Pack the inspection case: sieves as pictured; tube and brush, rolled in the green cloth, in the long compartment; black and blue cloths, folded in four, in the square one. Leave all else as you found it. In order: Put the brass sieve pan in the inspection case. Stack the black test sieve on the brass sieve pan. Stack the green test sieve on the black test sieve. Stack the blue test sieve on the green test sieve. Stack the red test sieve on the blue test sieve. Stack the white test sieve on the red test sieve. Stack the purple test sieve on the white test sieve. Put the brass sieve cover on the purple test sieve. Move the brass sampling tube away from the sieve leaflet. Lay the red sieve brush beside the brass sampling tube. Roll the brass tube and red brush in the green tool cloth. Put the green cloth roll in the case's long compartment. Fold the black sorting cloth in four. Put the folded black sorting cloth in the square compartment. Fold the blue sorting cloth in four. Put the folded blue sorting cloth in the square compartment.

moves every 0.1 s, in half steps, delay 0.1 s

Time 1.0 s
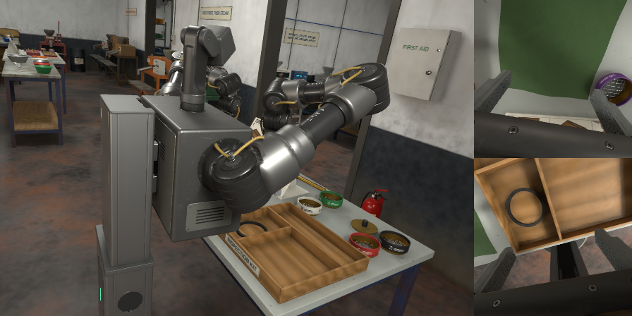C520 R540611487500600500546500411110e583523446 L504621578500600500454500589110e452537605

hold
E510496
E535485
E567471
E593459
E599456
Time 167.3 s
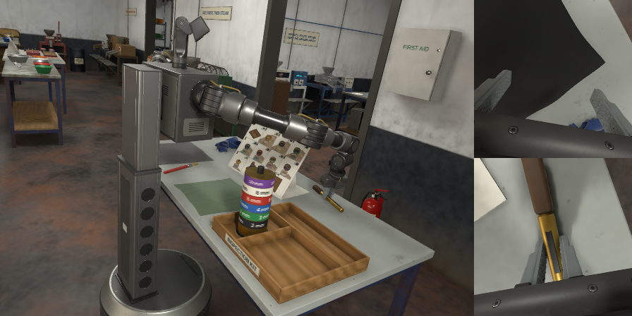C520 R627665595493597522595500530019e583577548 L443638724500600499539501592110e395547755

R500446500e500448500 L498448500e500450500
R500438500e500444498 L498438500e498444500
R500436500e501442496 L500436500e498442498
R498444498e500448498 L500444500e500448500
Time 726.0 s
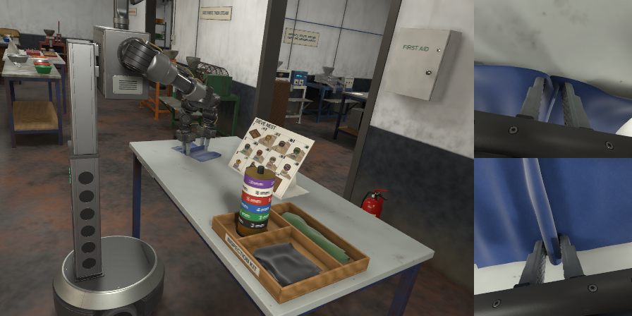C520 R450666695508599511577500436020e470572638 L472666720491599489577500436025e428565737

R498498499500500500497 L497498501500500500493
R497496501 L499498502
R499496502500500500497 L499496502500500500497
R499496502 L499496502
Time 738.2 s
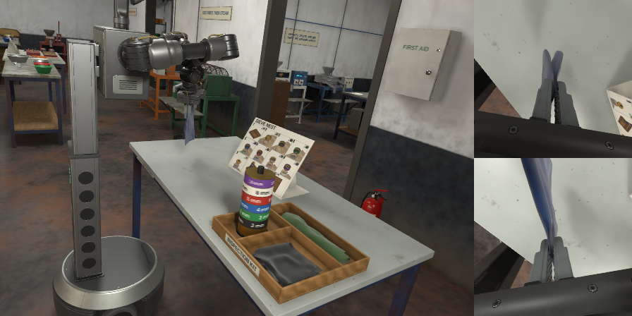C520 R452607667500599511600500494005e494515623 L454608700499599490600500494006e421519754

R501490489 L492490489500494500500
R500494496500496500500 L496496495500496500500
hold
hold
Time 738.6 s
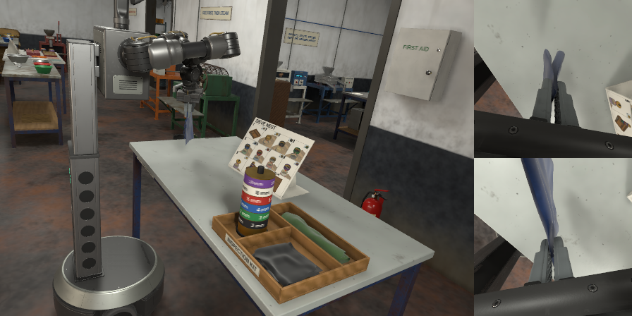C520 R452605664500599510600500499005e495513621 L452606697500599489600500499006e421518753

hold
L498500499
B499500500
B489500500
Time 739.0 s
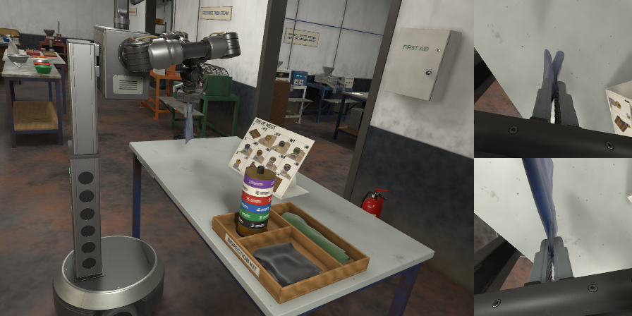C520 R452605664500599510600500500005e495513621 L452606697500599489600500500006e421518753

B473500500
B459500500
B455500500
B460500500
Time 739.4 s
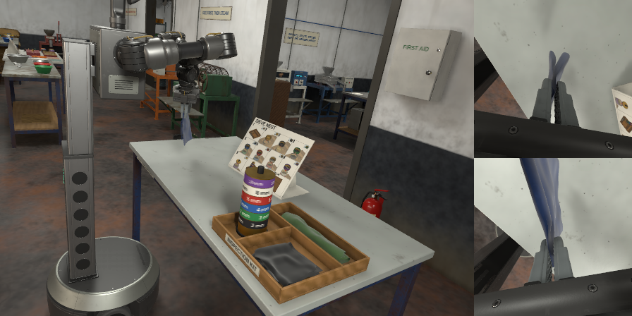C520 R443606659499600510600501499005e482513614 L443607693499599489600501500006e409518747

B473500500
B489500498
B499500494
L516508508 B502500486
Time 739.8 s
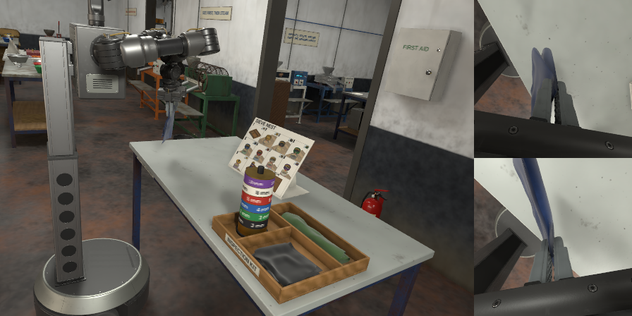C520 R431604653501599511600499499005e476513611 L431605686501599490600499499006e403518743

B501500477
R491496491 B500500468
B499500460
L500498496 B499500452
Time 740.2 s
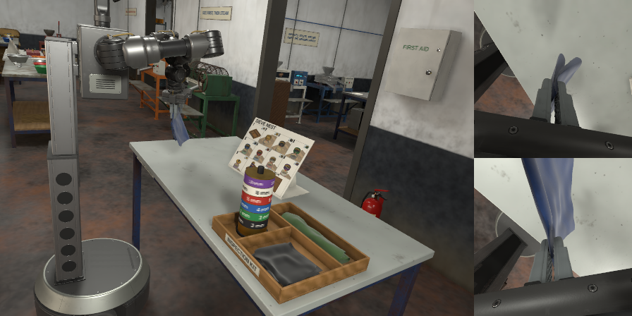C520 R436606650500600510600500494005e476513604 L438606683499599489600501494006e411518740

R506502501 B500500446
B501500439
B501500433
L497498495 B500500427
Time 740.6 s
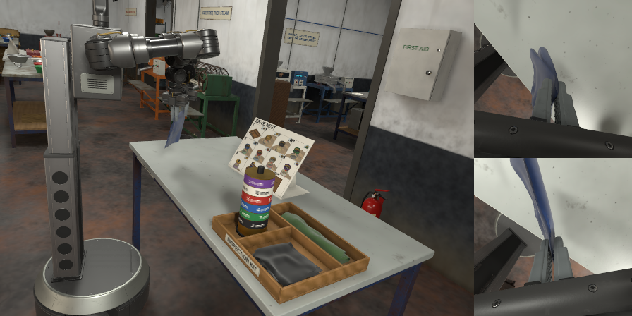C520 R442606634502600510597500477005e472513579 L449606667497599489597501477006e435518726

B499500423
B500500420
R500500500500502500500 B500500416
B500500413
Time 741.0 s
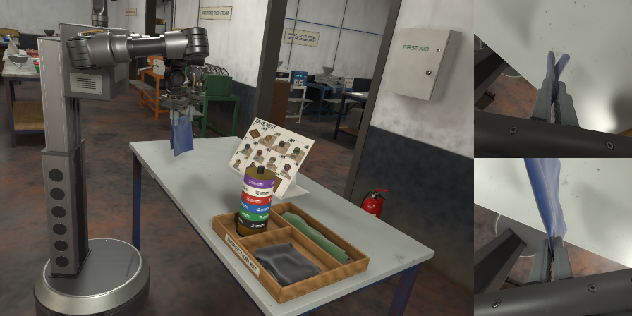C520 R444605616504599509591500459005e465513560 L457606646495599490591500459006e452518710

B500500412
L498498498500502500495 B500500411
B500500412
B500500413
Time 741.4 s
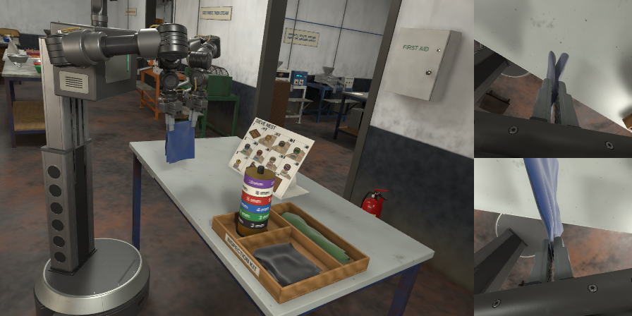C520 R442606590506599508576500435005e443513527 L463606616492599492576501435006e478518674

B500500413
B500500417
B500500419
B500500424
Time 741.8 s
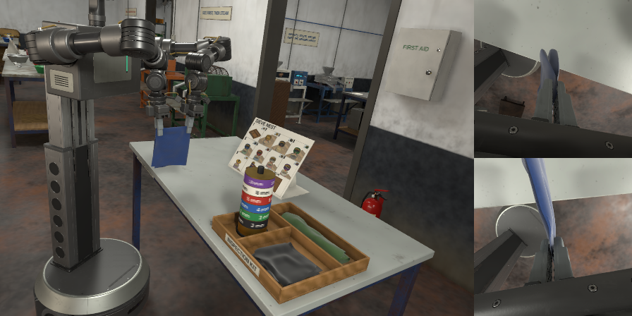C520 R434606569508599506558500418005e420513507 L461606588491599494557501418004e489518642

B500500430
B500500434
B500500441
B500500448
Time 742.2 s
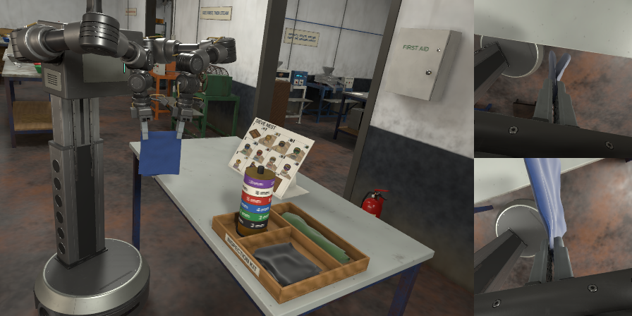C520 R425606555509599505542500409005e404513498 L455606569490599496542501409004e492518621

L500500503 B500500455
B500500462
B500500470
L501500501 B500500479
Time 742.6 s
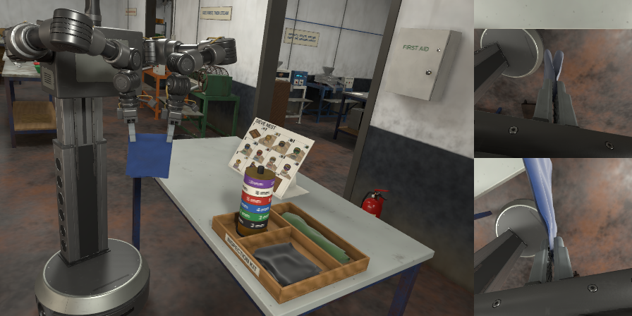C520 R416606545510599503529500404005e386513491 L447606555490599497529501404004e492518600

R503500503 L503500503 B500500488
hold
hold
hold
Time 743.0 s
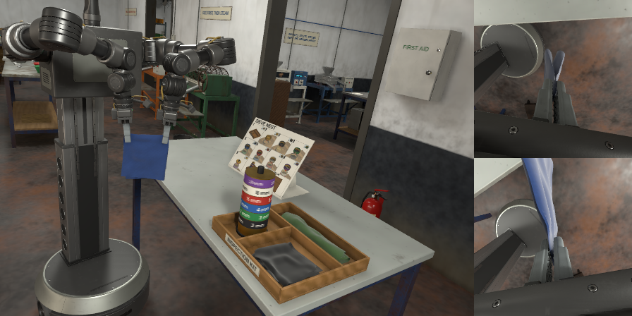C520 R414606543510599503526500403005e384513491 L446606552489599498526501403004e492518597

hold
hold
hold
hold
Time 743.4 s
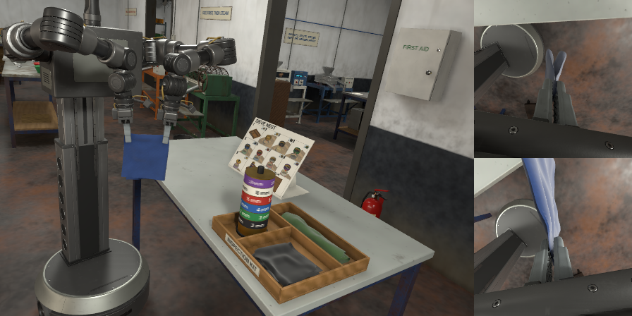C520 R414606543510599503526500403005e384513491 L446606552489599498526500403004e492518597

hold
hold
hold
hold
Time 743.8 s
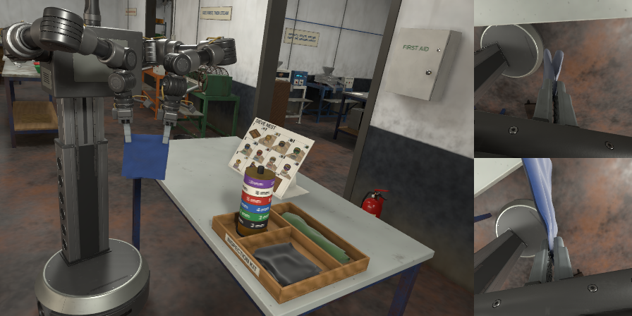C520 R414606544510599503526500403005e384513491 L446606553489599498526500403004e492518597

hold
hold
hold
hold
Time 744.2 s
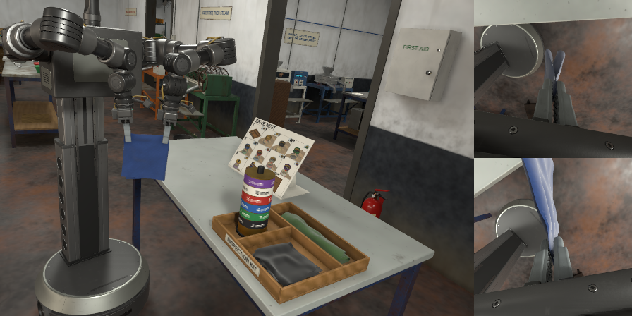C520 R414606544510599503526500403005e384513491 L446606552489599498526500403004e492518597

hold
hold
B501500499
B506500500
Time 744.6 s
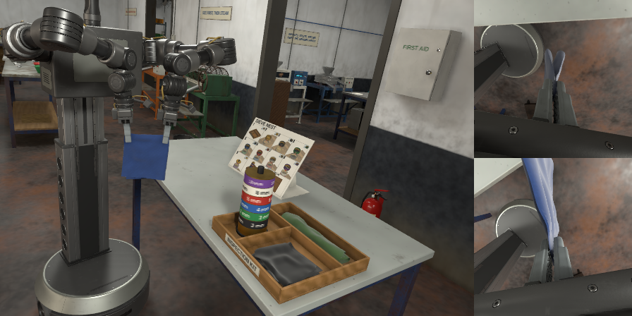C520 R414606543510599503526500403005e384513491 L446606552489599498526500403004e492518597

B513500500
B522500500
B530500500
B537500501
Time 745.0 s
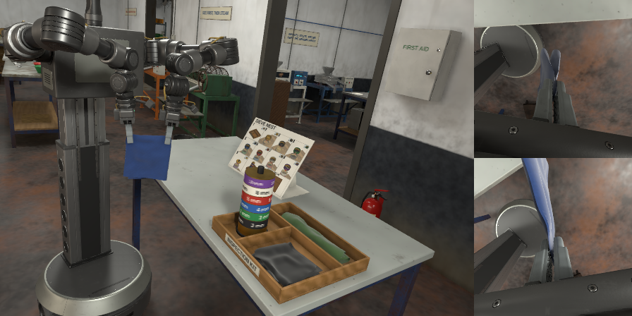C520 R418605539510599503526500403005e387513487 L450605548490599497526500403004e495518594

B544500501
B551500501
B556500501
B562500501
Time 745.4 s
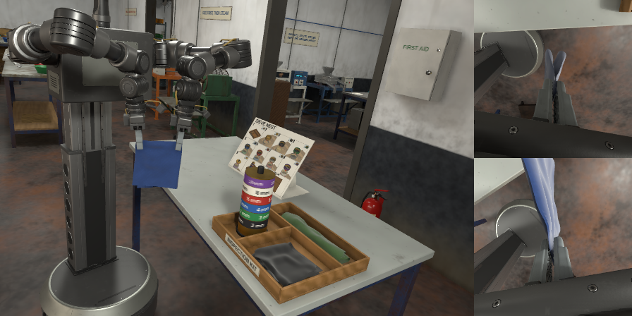C520 R431605526510599503526500404005e399513475 L463606535490599497526500403004e507518581

B565500501
B570500501
B572500501
B574500501
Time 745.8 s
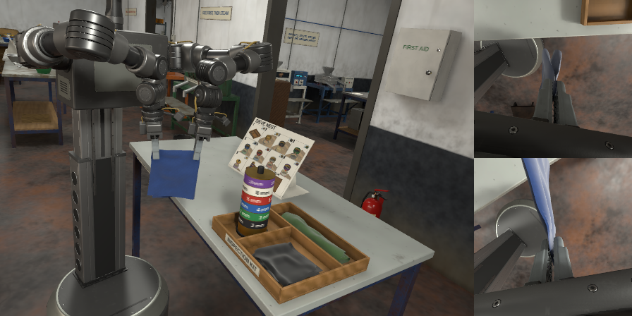C520 R450606506510599503526500404005e418513456 L482606515489599498526500403004e525518563

B575500501
B575500501
B573500501
B571500501
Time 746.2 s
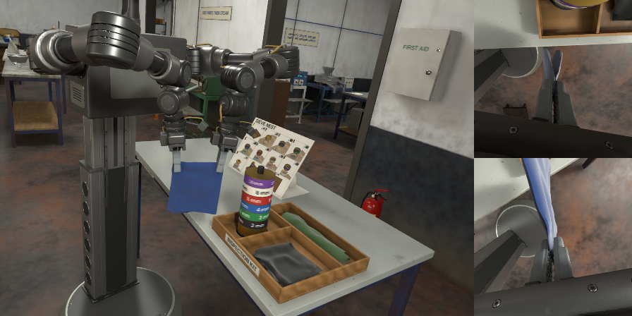C520 R471606484510599503527500404005e439513434 L503606493489599498526501404004e546518541

B568500501
B564500501
B560500501
B554500501
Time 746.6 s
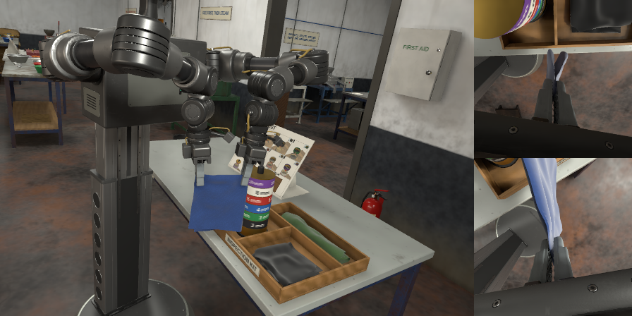C520 R493606462510599503527500404005e463513410 L524606472489599498527501404004e570518517

B549500501
B542500501
B534500501
B526500500
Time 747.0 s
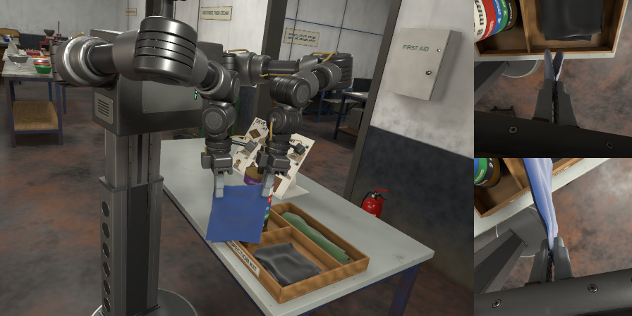C520 R505606450509599503527501404005e475513397 L537606459489599498527501404004e582518505

B518500500
B510500500
B505500505
B508500518
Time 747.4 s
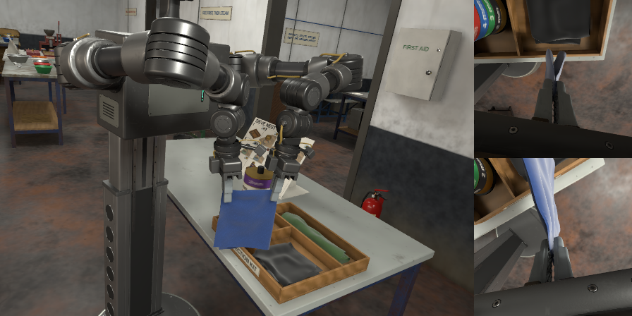C520 R509606446510599503527500404005e479513394 L541606456489599498527501404004e585518501

B515501537
L507502501 B521501553
R511504500 L511504500 B525502560
B526502560
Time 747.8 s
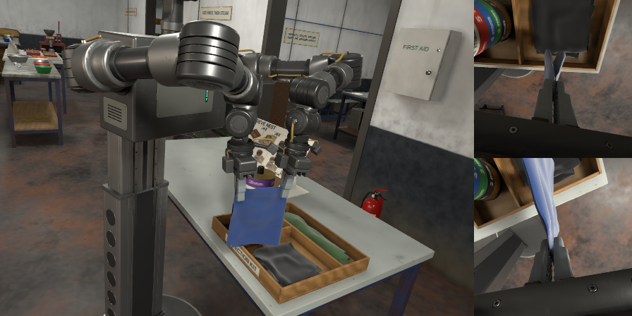C520 R523606450509599504540500408005e501513394 L553606464490599496540501408004e592518515

B522501552
B516501537
R490496499 B508501519
hold
